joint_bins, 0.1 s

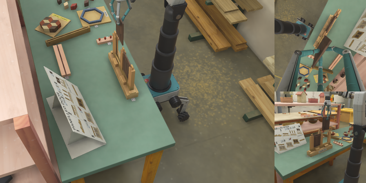R joints 99 18 -86 126 101 -90 109, 374 76 388, -1 0 -100, 100 -1 -1, 23, tips 0 -7 200, 19 13 200, -19 13 200. Torso joints 524. Base. Camera 785 1196 1374, -26 -53 -80, -93 37 6

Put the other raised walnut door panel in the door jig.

127 129 127 129 126 129 128 12 128 128 128 128 128 128 128 128 128 128 128 128 128
